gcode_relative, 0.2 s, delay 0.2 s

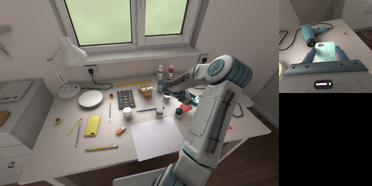R 481 -330 845, -15 -86 -49, -99 17 1, 69. Base. Head -11 42. Camera 5 134 1421, 72 -14 -67, -20 -98 0

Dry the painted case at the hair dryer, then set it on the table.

G91 G1 X2.8 Y0.1 Z-0.1 A0.0 B0.0 C1.7 S65.3
